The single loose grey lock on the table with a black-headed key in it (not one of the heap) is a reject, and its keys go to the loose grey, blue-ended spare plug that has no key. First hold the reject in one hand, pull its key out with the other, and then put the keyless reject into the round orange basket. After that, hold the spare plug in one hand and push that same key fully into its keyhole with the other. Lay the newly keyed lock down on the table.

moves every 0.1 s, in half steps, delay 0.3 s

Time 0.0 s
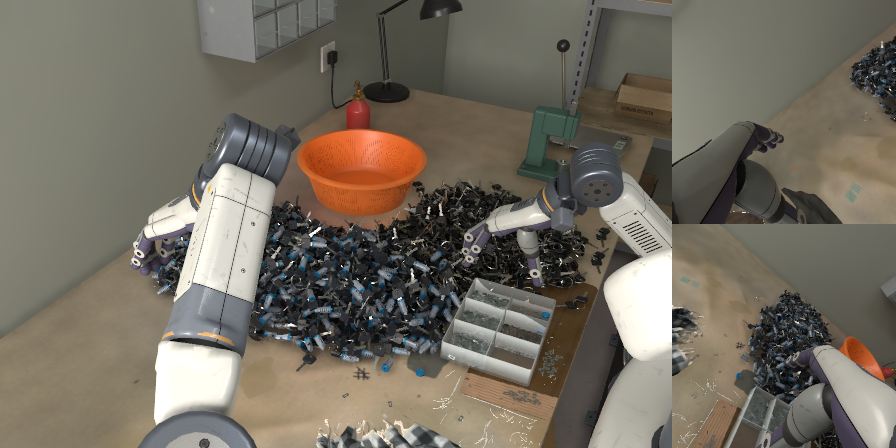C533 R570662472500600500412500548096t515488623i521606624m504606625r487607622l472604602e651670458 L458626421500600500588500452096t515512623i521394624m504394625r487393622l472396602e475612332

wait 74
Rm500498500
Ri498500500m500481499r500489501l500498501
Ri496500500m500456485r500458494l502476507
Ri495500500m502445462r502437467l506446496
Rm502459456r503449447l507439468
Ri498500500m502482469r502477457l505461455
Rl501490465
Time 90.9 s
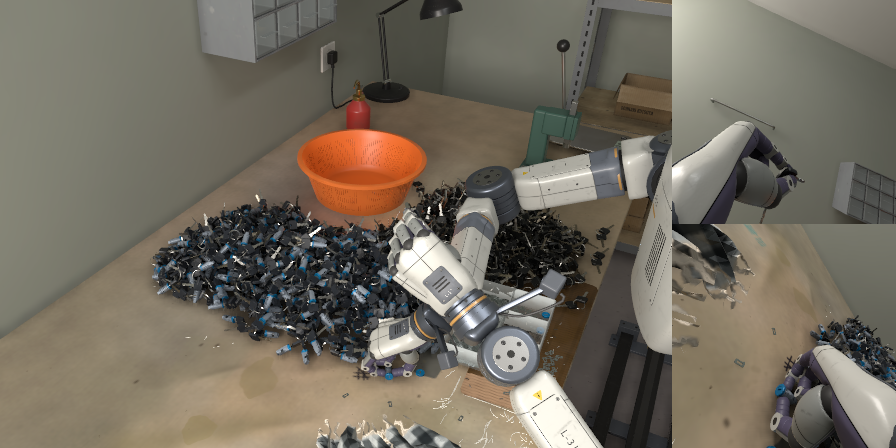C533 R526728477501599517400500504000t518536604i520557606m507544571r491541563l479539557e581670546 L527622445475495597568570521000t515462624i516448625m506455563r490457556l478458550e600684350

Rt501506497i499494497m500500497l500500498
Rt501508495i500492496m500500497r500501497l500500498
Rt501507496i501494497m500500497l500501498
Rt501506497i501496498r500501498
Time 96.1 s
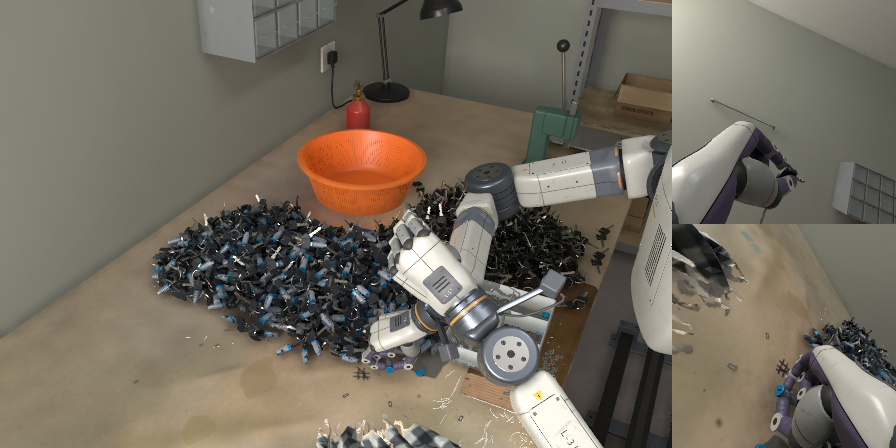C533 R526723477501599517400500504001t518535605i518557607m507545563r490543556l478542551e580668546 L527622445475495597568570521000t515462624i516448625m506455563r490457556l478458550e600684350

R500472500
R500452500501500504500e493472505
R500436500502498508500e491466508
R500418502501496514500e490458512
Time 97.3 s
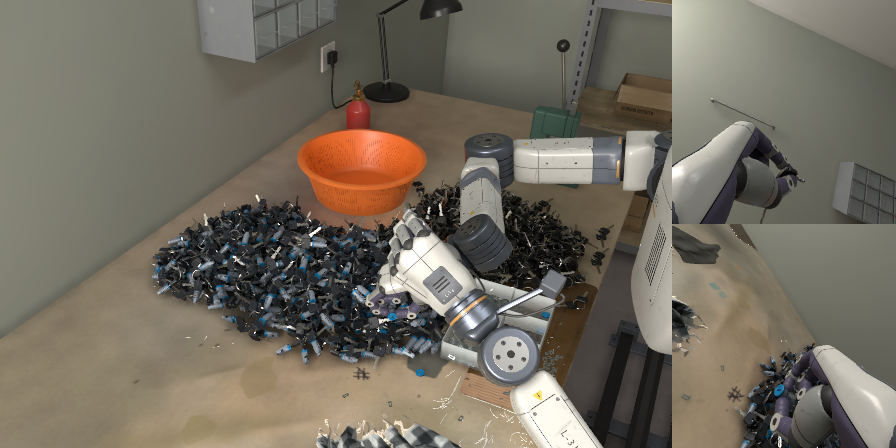C533 R525690479479596518402479500002t518534606i519557607m507545563r490543556l478542551e578653552 L527622445475495597568570521000t516462624i517448625m506455563r490457556l478458550e600684350

R490386531503494526500e513444534 L498500521e489504508
R490388532503496526500e517444533 L494498534e474508521
R490386532501496526500e519446533 L494498542e465512529
R490388531501494526500e521456533 L492498553e453520540
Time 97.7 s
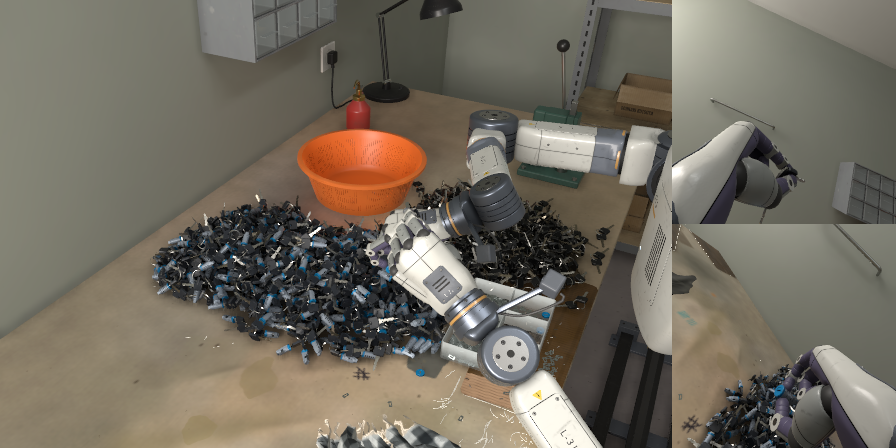C533 R523668484462591517408462496002t518534606i519557607m507545563r490543556l478542551e579642559 L527622446476495597568570521000t516462624i517448625m506455563r490457556l478458550e600684351

R488390531501494526500e523456534 L489500561
R489400529501494524500 L489498569498500500500
R491410526500496522500 L490498573
R494426522499496518500 L491498567
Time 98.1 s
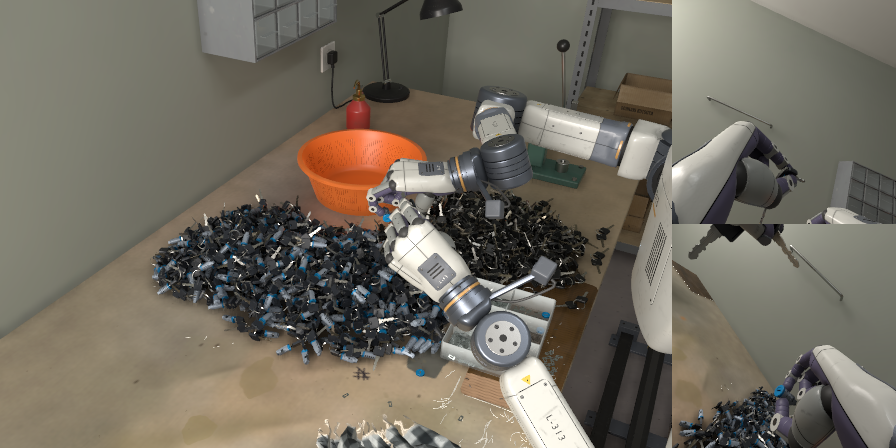C533 R520646490446583517416447493002t518534606i519557607m507545563r490543556l478542551e583632565 L526621453475495597568570521000t516462624i517448625m506455563r490457556l478458550e594686356

R495442517501498514500 L491500559
R496460511500498510500 L493500546
R497474507 L495498540
R499486504 L497498529
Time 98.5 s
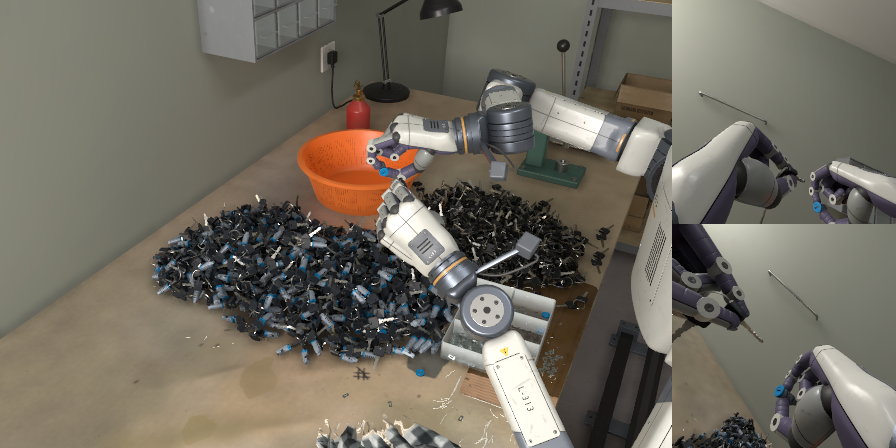C533 R518628495434574515425435490002t518534606i519557607m507545563r490543556l478542551e586626570 L524621467476496597568571520000t516462624i517448625m506455563r490457556l478458550e583690367

R498496502500500502500 L498498519
L498500509
hold
L500500500
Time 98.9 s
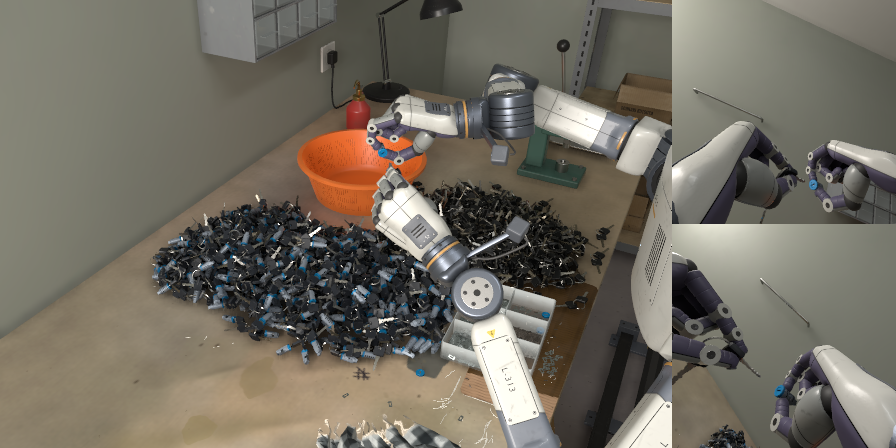C533 R517622497431571515428432489002t518534606i519557607m507545563r490543556l478542551e588625572 L523621475476496597568571520000t516462624i517448625m506455563r490457556l478458550e578692375

hold
hold
hold
hold
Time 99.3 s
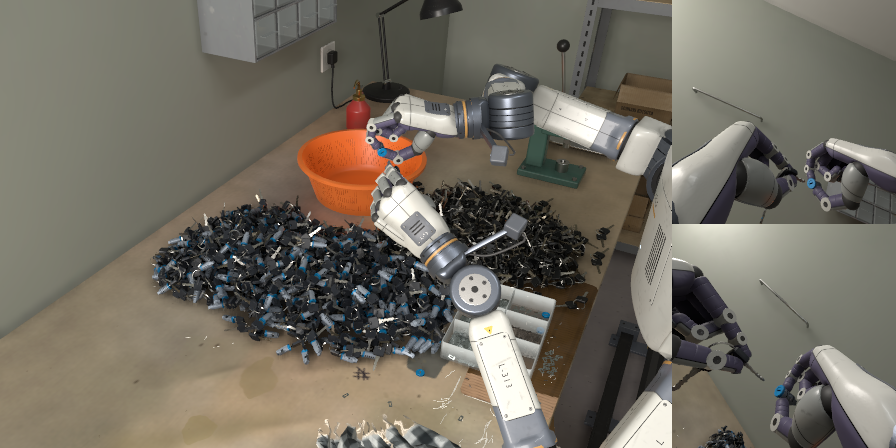C533 R517622497430570515428431489002t518534606i519557607m507545563r490543556l478542551e588625572 L523621476475496597568571520000t516462624i517448625m506455563r490457556l478458550e578692376

hold
hold
hold
hold
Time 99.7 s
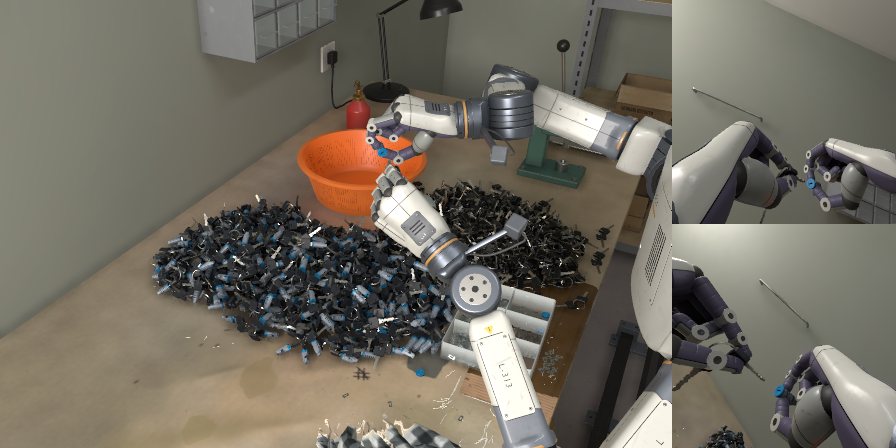C533 R517622497430570515428431489002t518534606i519557607m507545563r490543556l478542551e588625572 L523621476475496597568571520000t516462624i517448625m506455563r490457556l478458550e577693376

hold
hold
hold
hold
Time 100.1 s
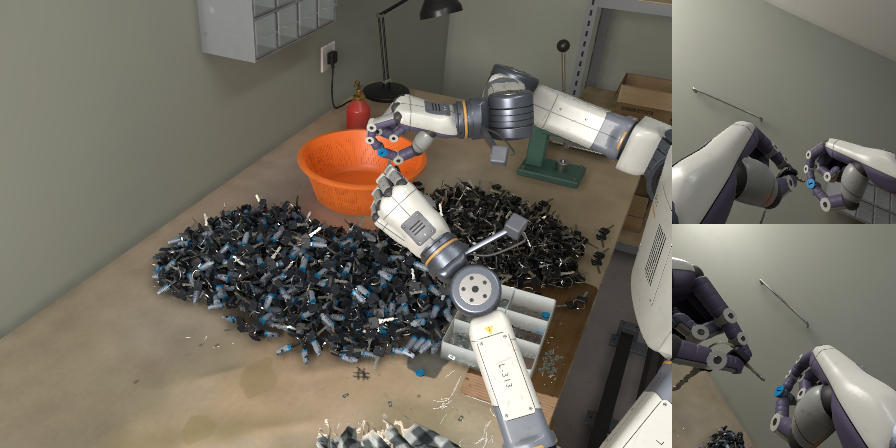C533 R517622497430570515428431489002t518534606i519557607m507545563r490543556l478542551e588625572 L523621476475496597568571520000t516462624i517448625m506455563r490457556l478458550e578693376

hold
hold
hold
Rt501506497i501496498
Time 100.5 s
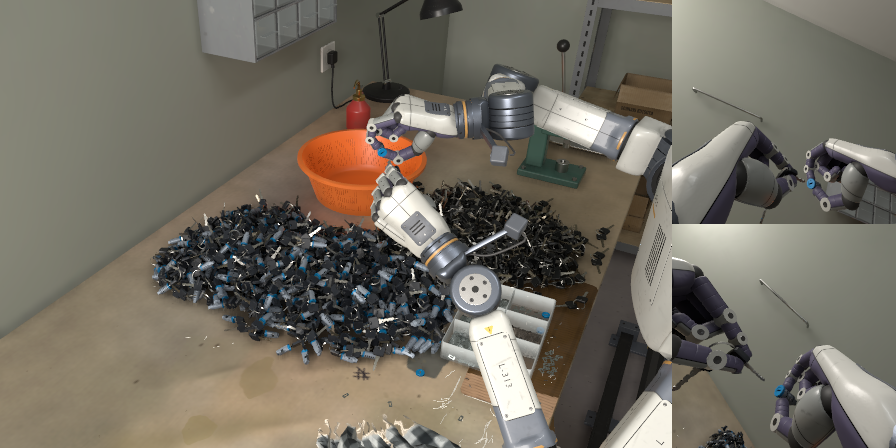C533 R517622497430570515428431489002t518534606i519557607m507545563r490543556l478542551e588625572 L523621476475496597568571520000t516462624i517448625m506455563r490457556l478458550e578693376

hold
hold
Rt501507497i501494498
hold
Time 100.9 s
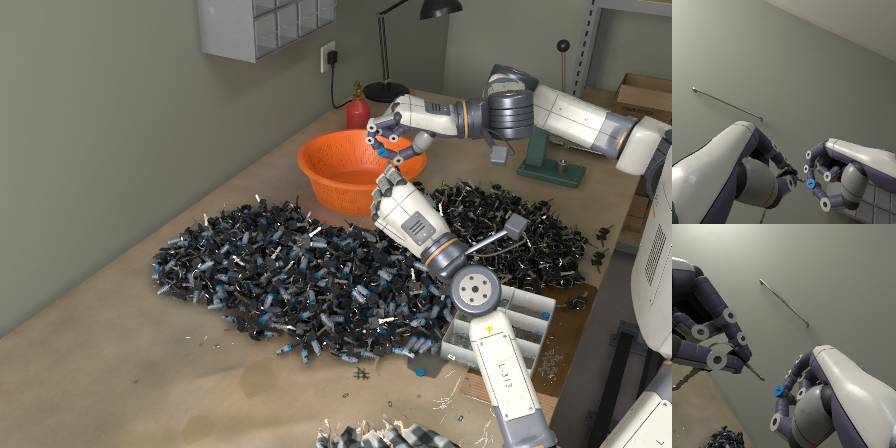C533 R517622497430570515428431489002t518534606i519557607m507545563r490543556l478542551e588625572 L523621476475496597568571520000t516462624i517448625m506455563r490457556l478458550e578692376

hold
hold
hold
hold
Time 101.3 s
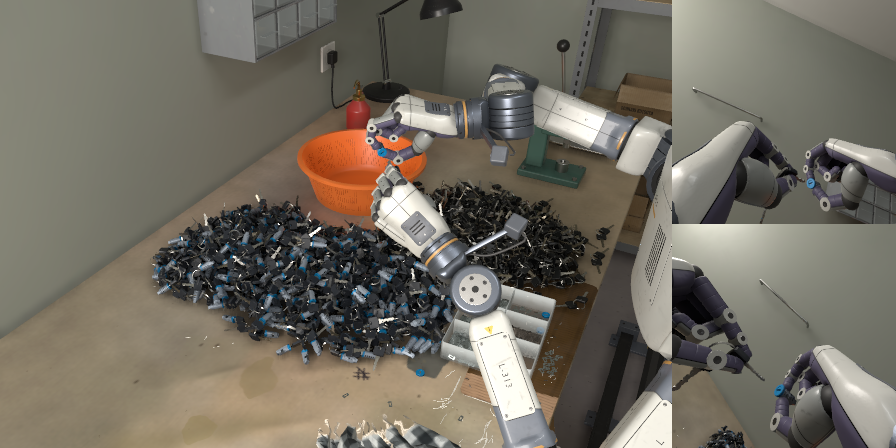C533 R517622497430570515428431489001t518535606i519557607m507545563r490543556l478542551e588625572 L523621476475496597568571520000t516462624i517448625m506455563r490457556l478458550e578692376

hold
hold
hold
hold
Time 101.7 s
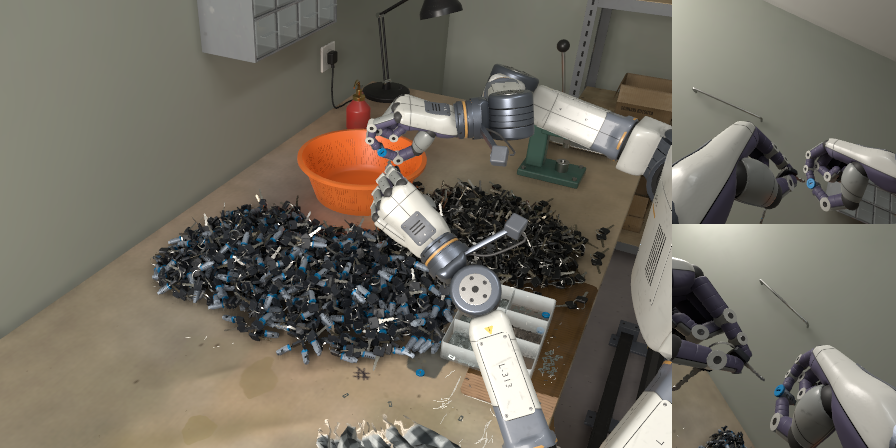C533 R517622497430570515428431489001t518535606i519557607m507545563r490543556l478542551e588625572 L523621476475496597568571520000t516462624i517448625m506455563r490457556l478458550e578692376

hold
hold
hold
hold
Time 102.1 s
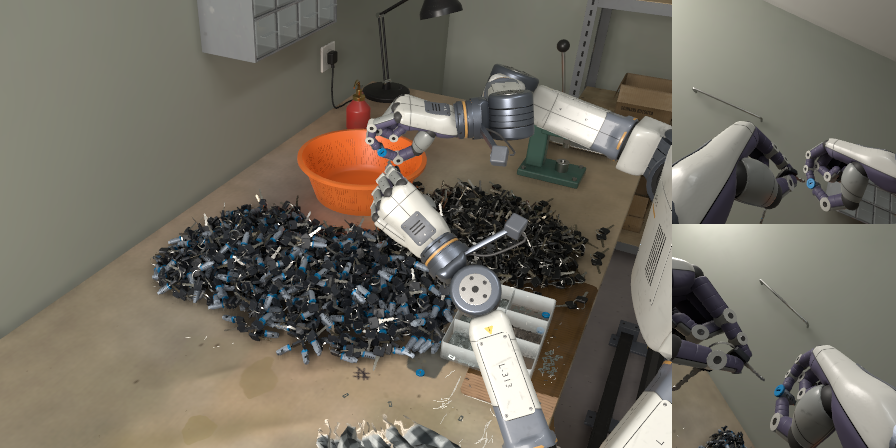C533 R517622497430570515428431489001t518535606i519557607m507545563r490543556l478542551e588625572 L523621476475496597568571520000t516462624i517448625m506455563r490457556l478458550e578693376

hold
hold
hold
hold
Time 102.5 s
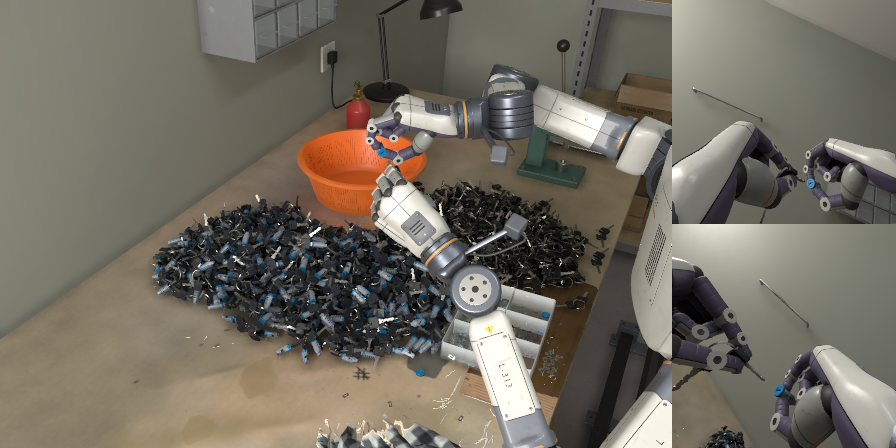C533 R517622497430570515428431489001t518535606i519557607m507545563r490543556l478542551e588625572 L523621476475496597568571520000t516462624i517448625m506455563r490457556l478458550e578693376

L499502506501496504500
L498502511503492507500
L499502516504488511500
L499502518505488513500
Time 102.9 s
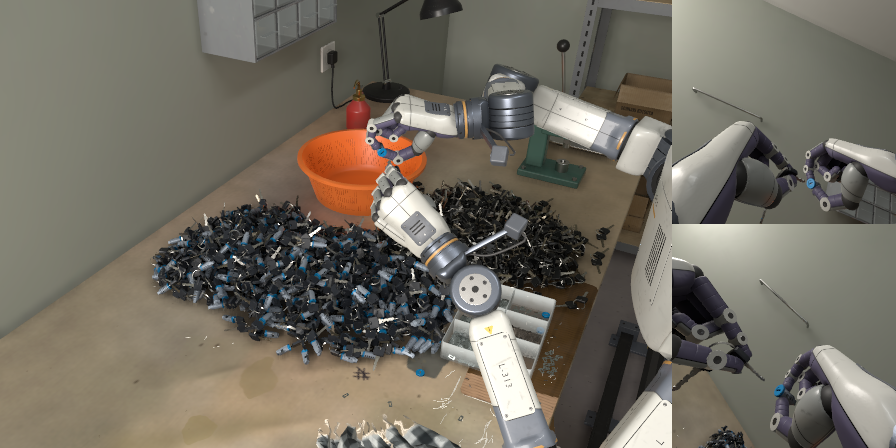C533 R517622497430570515428431489001t518535606i519557607m507545563r490543556l478542551e588625572 L523621476475496597568571520000t516462624i517448625m506455563r490457556l478458550e578693376

L499502518502490512500
L498502513504494509500
L499500506t507474488
L498500502500498502500
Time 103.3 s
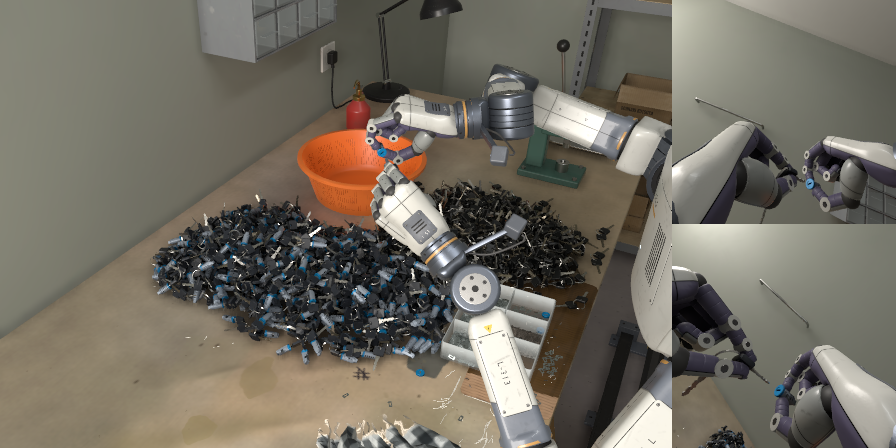C533 R517622497430570515428431489001t518535606i519557607m507545563r490543556l478542551e588625572 L522621478470492595562574526000t516462624i517448625m506455563r490457556l478458550e579699384

hold
hold
hold
hold
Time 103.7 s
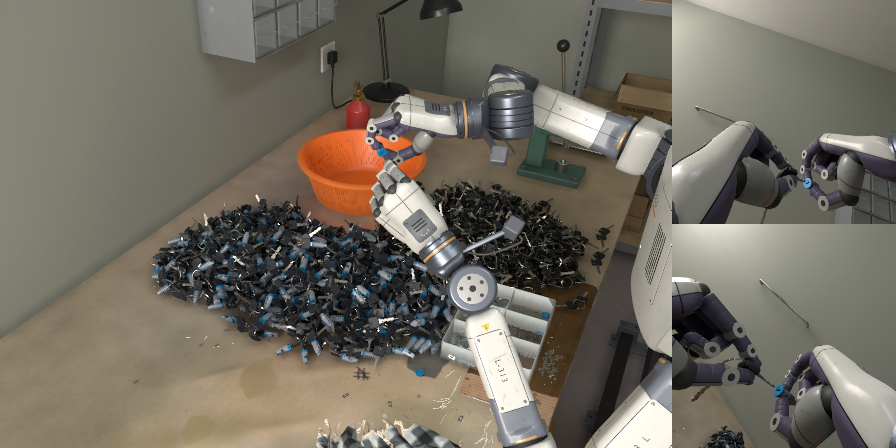C533 R517622497430570515428431489001t518535606i519557607m507545563r490543556l478542551e588625572 L522621480467490594558576529000t516462624i517448625m506455563r490457556l478458550e580702390

hold
hold
hold
hold
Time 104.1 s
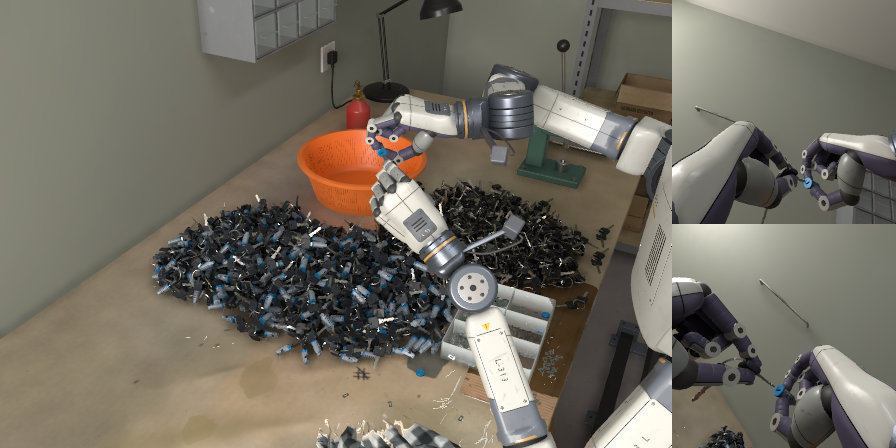C533 R517622497430570515428431489001t518535606i519557607m507545563r490543556l478542551e588625572 L522621480467490594558577529000t516462624i517448625m506455563r490457556l478458550e579702389

hold
hold
hold
hold
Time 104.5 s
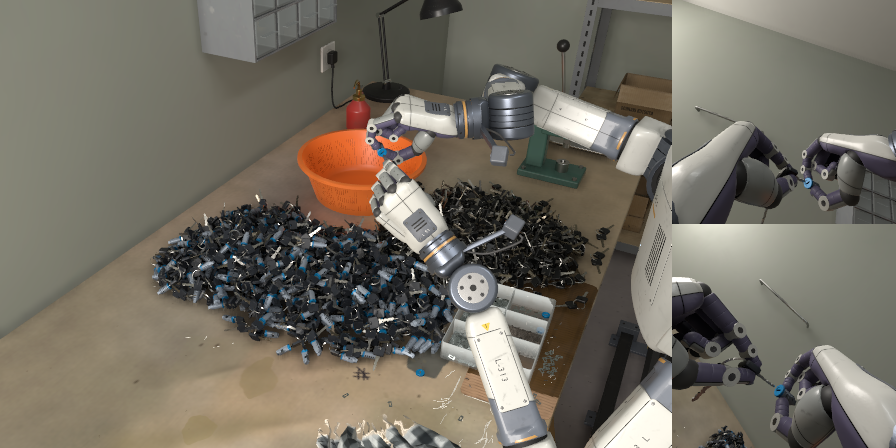C533 R517622497430570515428431489001t518535606i519557607m507545563r490543556l478542551e588625572 L522621480467490594558577529000t516462624i517448625m506455563r490457556l478458550e579702389

hold
hold
hold
hold
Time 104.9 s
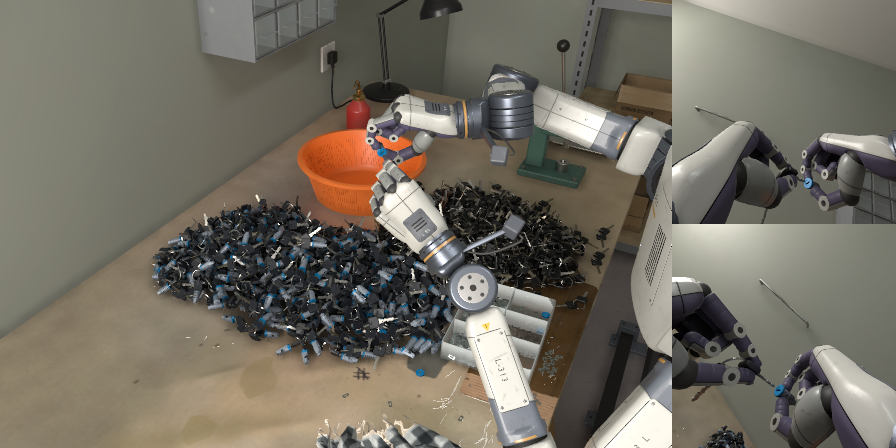C533 R517622497430570515428431489001t518535606i519557607m507545563r490543556l478542551e588625572 L522621480467490594558577529000t516462624i517448625m506455563r490457556l478458550e579702389

hold
hold
hold
hold
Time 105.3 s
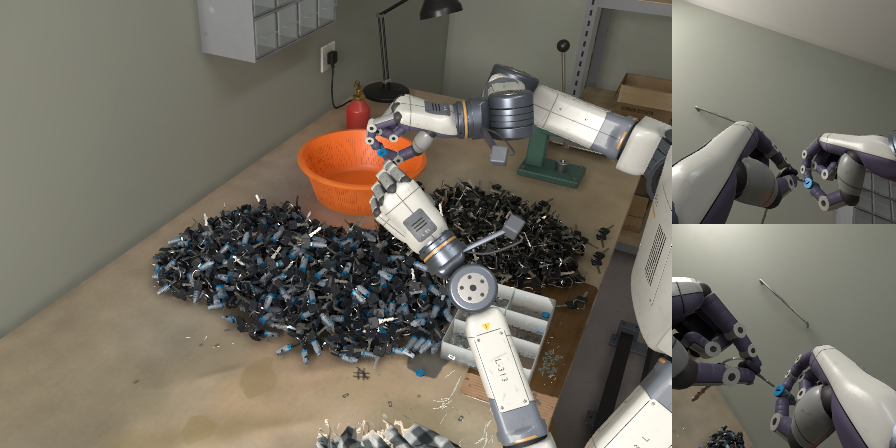C533 R517622497430570515428431489001t518535606i519557607m507545563r490543556l478542551e588625572 L522621480467490594558577529000t516462624i517448625m506455563r490457556l478458550e579702389

hold
hold
hold
hold
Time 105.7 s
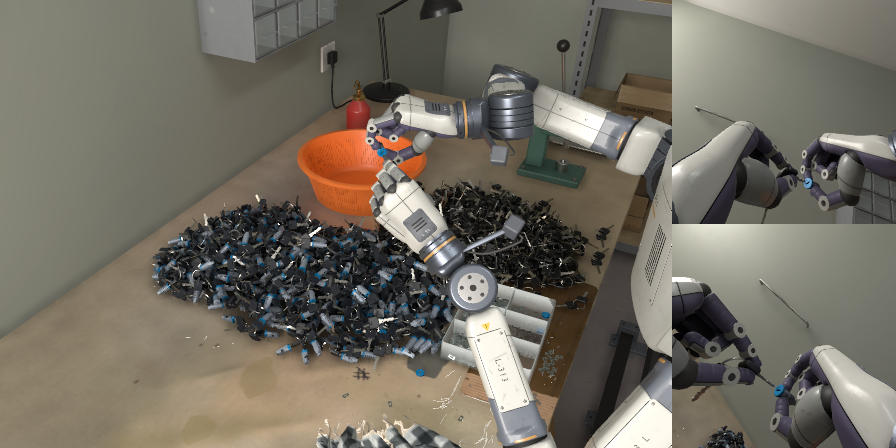C533 R517622497430570515428431489001t518535606i519557607m507545563r490543556l478542551e588625572 L522621480467490594558577529000t516462624i517448625m506455563r490457556l478458550e579702389

hold
hold
hold
hold
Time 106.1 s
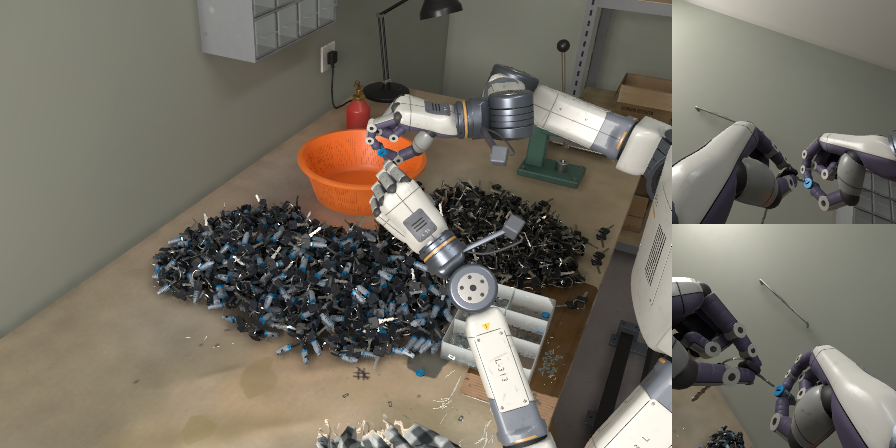C533 R517622497430570515428431489001t518535606i519557607m507545563r490543556l478542551e588625572 L522621480467490594558577529000t516462624i517448625m506455563r490457556l478458550e579702389

hold
hold
hold
hold
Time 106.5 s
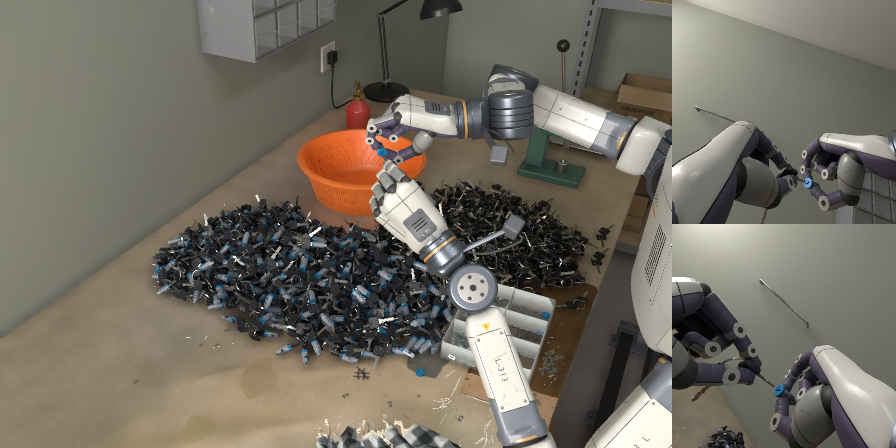C533 R517622497430570515428431489001t518535606i519557607m507545563r490543556l478542551e588625572 L522621480467490594558577529000t516462624i517448625m506455563r490457556l478458550e579702389

hold
hold
hold
hold
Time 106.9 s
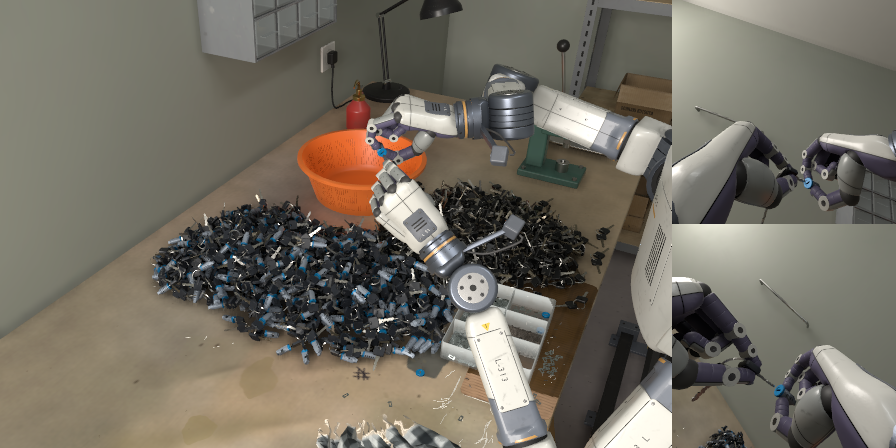C533 R517622497430570515428431489001t518535606i519557607m507545563r490543556l478542551e588625572 L522621480467490594558577529000t516462624i517448625m506455563r490457556l478458550e579702389

hold
hold
hold
hold
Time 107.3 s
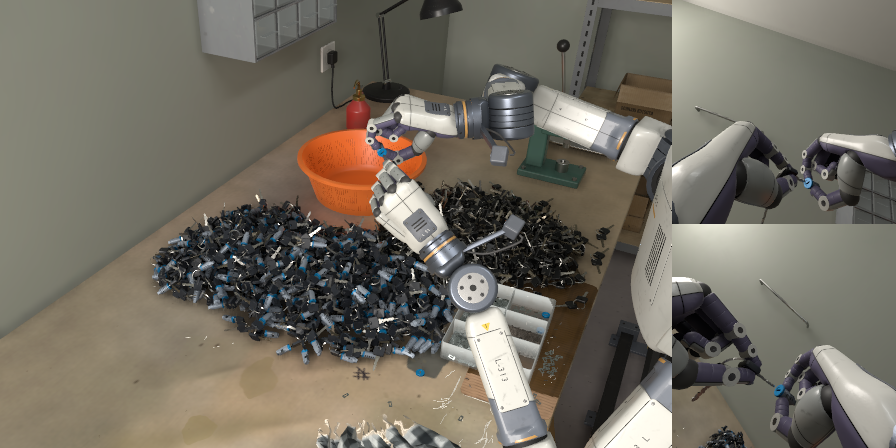C533 R517622497430570515428431489001t518535606i519557607m507545563r490543556l478542551e588625572 L522621480467490594558577529000t516462624i517448625m506455563r490457556l478458550e579702389

hold
hold
hold
hold
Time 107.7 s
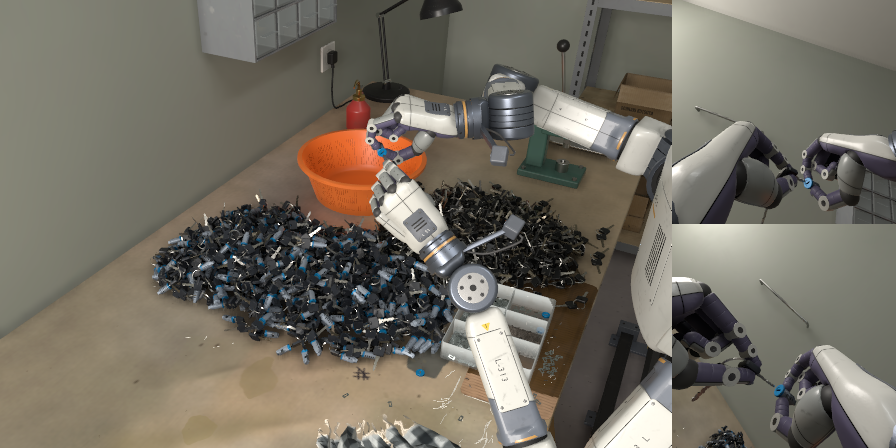C533 R517622497430570515428431489001t518535606i519557607m507545563r490543556l478542551e588625572 L522621480467490594558577529000t516462624i517448625m506455563r490457556l478458550e579702389

hold
hold
hold
hold
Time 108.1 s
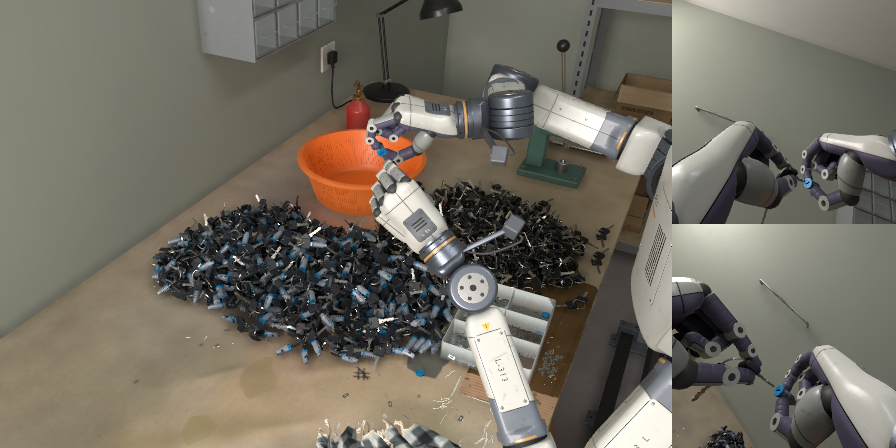C533 R517622497430570515428431489001t518535606i519557607m507545563r490543556l478542551e588625572 L522621480467490594558577529000t516462624i517448625m506455563r490457556l478458550e579702389

hold
hold
hold
hold
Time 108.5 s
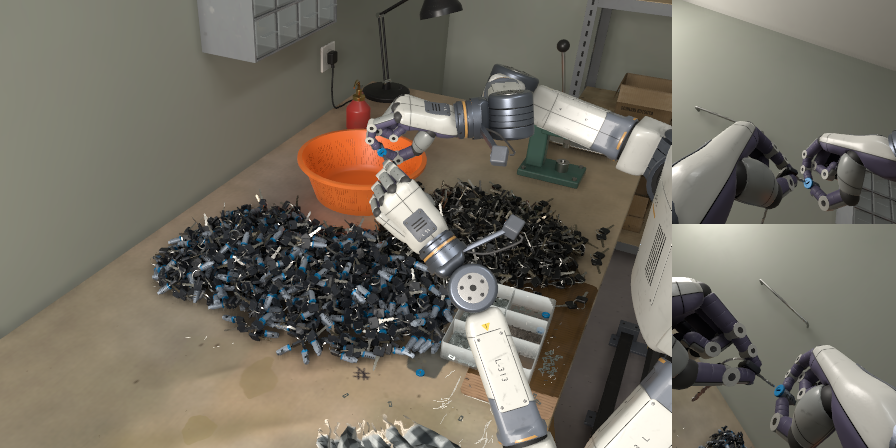C533 R517622497430570515428431489001t518535606i519557607m507545563r490543556l478542551e588625572 L522621480467490594558577529000t516462624i517448625m506455563r490457556l478458550e579702389

hold
hold
hold
Lt505474488
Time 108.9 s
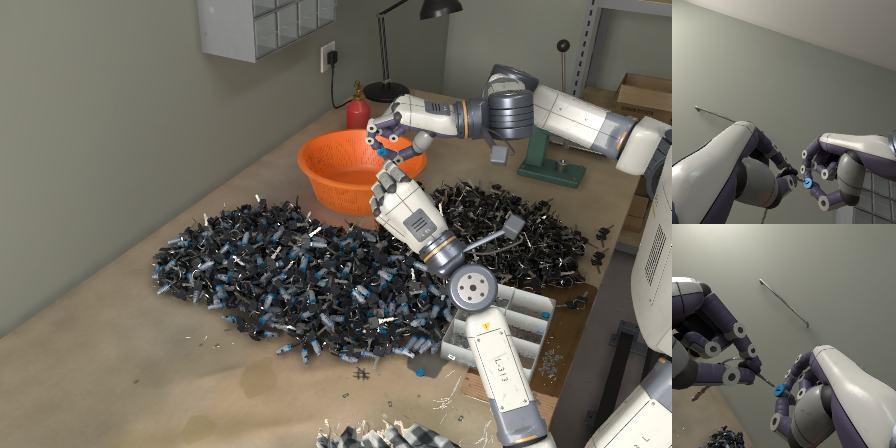C533 R517622497430570515428431489001t518535606i519557607m507545563r490543556l478542551e588625572 L522621480467490594558577529000t516462624i517448625m506455563r490457556l478458550e579702389

hold
hold
hold
hold
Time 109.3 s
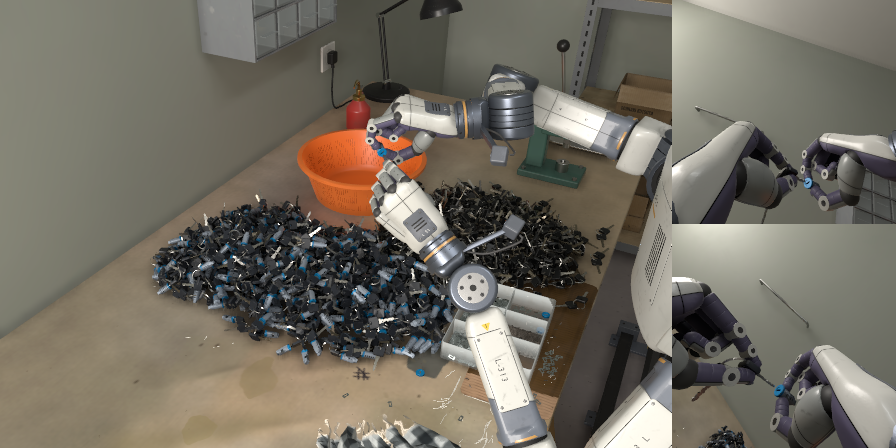C533 R517622497430570515428431489001t518535606i519557607m507545563r490543556l478542551e588625572 L522621480467490594558577529000t516462624i517448625m506455563r490457556l478458550e579702389

hold
hold
hold
hold
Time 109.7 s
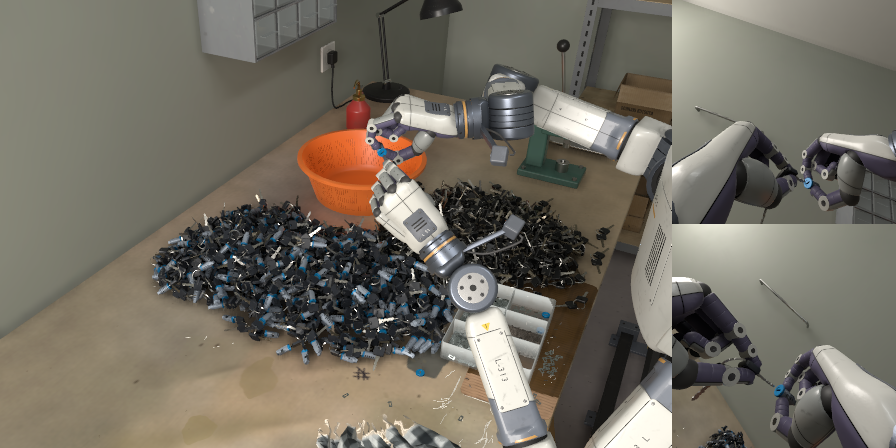C533 R517622497430570515428431489001t518535606i519557607m507545563r490543556l478542551e588625572 L522621480467490594558577529000t516462624i517448625m506455563r490457556l478458550e579702389

hold
hold
hold
hold
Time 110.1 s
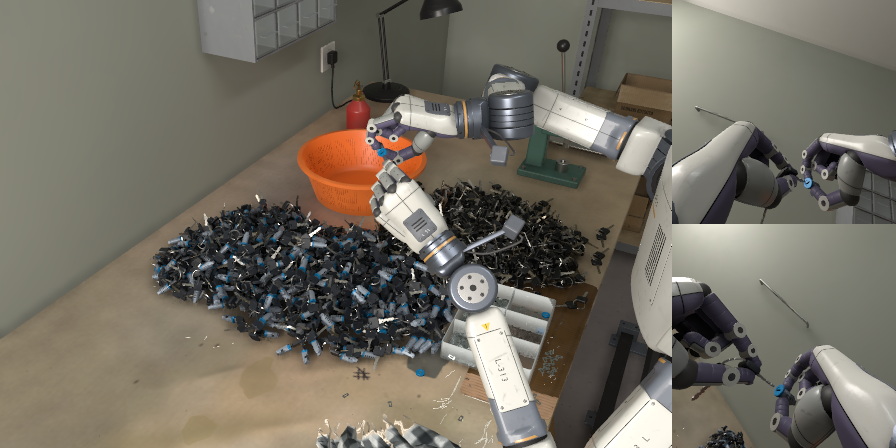C533 R517622497430570515428431489001t518535606i519557607m507545563r490543556l478542551e588625572 L522621480467490594558577529000t516462624i517448625m506455563r490457556l478458550e579702389

hold
hold
hold
hold
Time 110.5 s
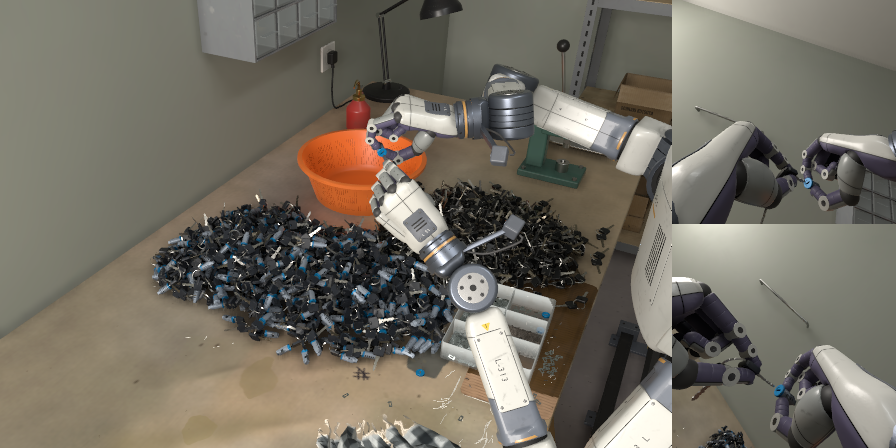C533 R517622497430570515428431489001t518535606i519557607m507545563r490543556l478542551e588625572 L522621480467490594558577529000t516462624i517448625m506455563r490457556l478458550e579702389

hold
hold
hold
hold
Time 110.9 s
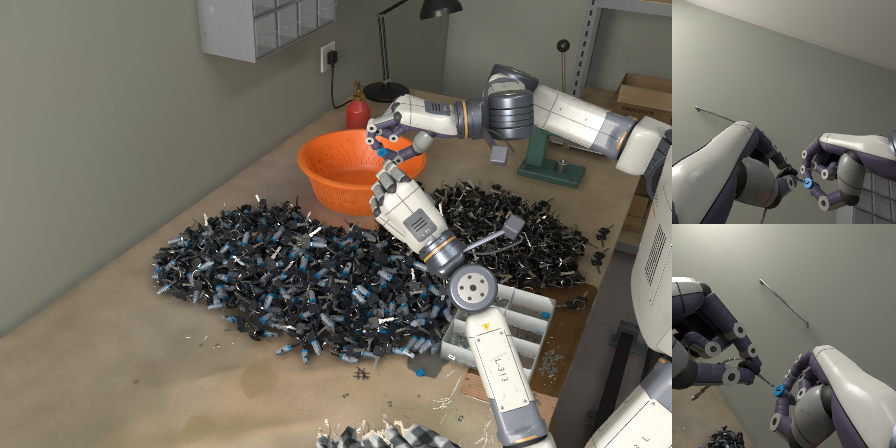C533 R517622497430570515428431489001t518535606i519557607m507545563r490543556l478542551e588625572 L522621480467490594558577529000t516462624i517448625m506455563r490457556l478458550e579702389

hold
hold
hold
hold
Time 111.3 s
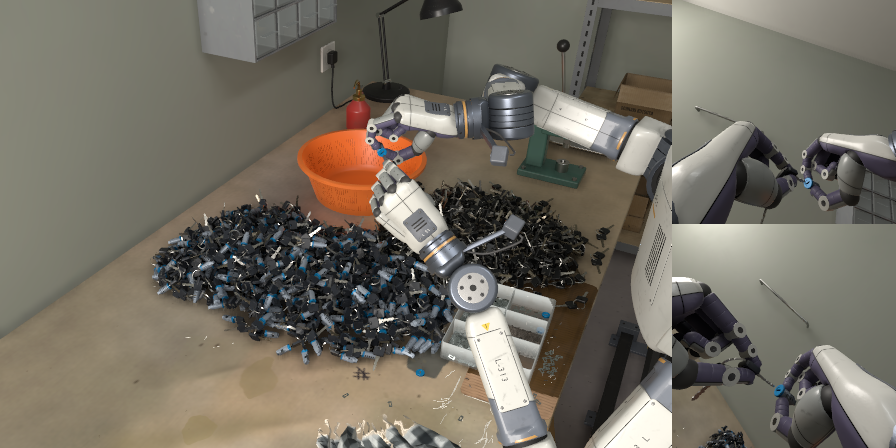C533 R517622497430570515428431489001t518535606i519557607m507545563r490543556l478542551e588625572 L522621480467490594558577529000t516462624i517448625m506455563r490457556l478458550e579702389

hold
hold
hold
hold
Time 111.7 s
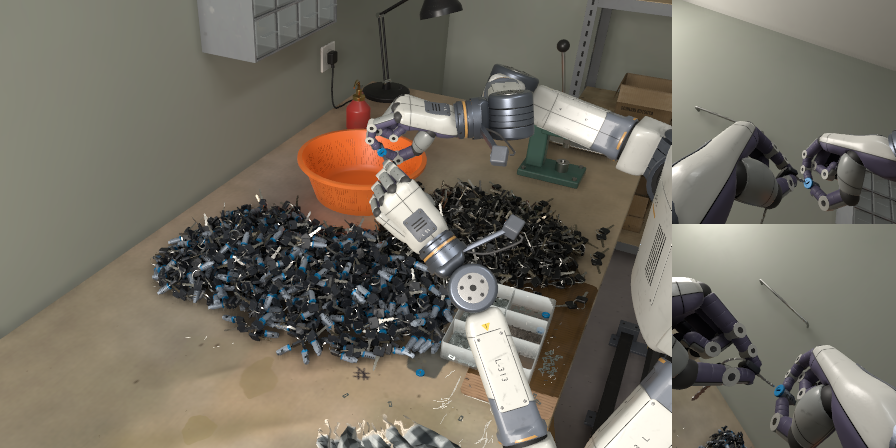C533 R517622497430570515428431489001t518535606i519557607m507545563r490543556l478542551e588625572 L522621480467490594558577529000t516462624i517448625m506455563r490457556l478458550e579702389

hold
hold
hold
hold
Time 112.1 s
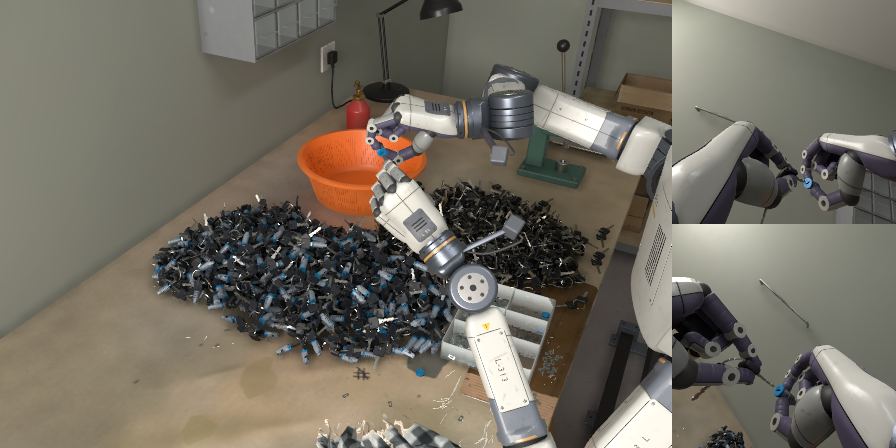C533 R517622497430570515428431489001t518535606i519557607m507545563r490543556l478542551e588625572 L522621480467490594558577529000t516462624i517448625m506455563r490457556l478458550e579702389

hold
hold
hold
hold
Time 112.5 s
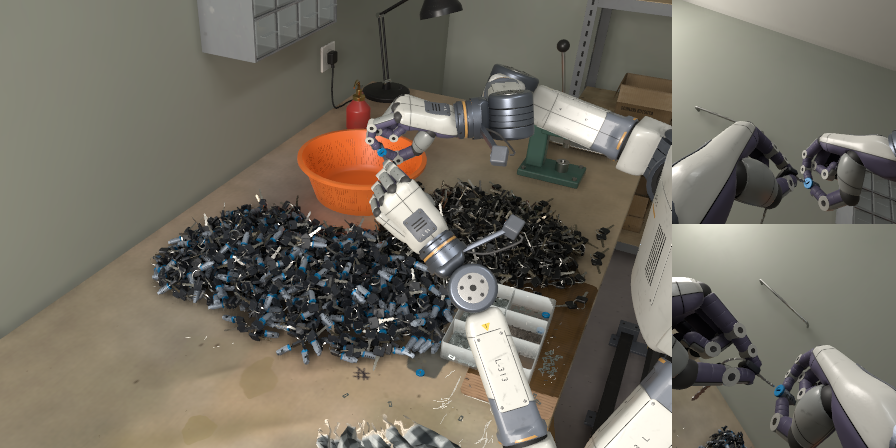C533 R517622497430570515428431489001t518535606i519557607m507545563r490543556l478542551e588625572 L522621480467490594558577529000t516462624i517448625m506455563r490457556l478458550e579702389

hold
hold
hold
hold
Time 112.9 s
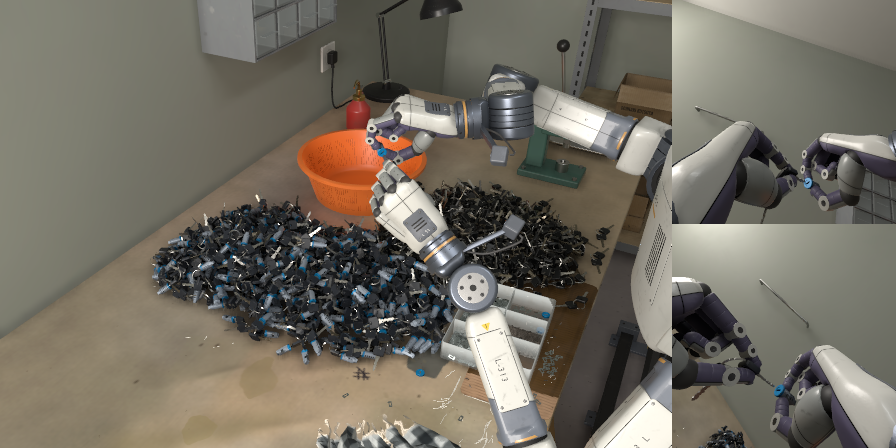C533 R517622497430570515428431489001t518535606i519557607m507545563r490543556l478542551e588625572 L522621480467490594558577529000t516462624i517448625m506455563r490457556l478458550e579702389

hold
hold
hold
hold
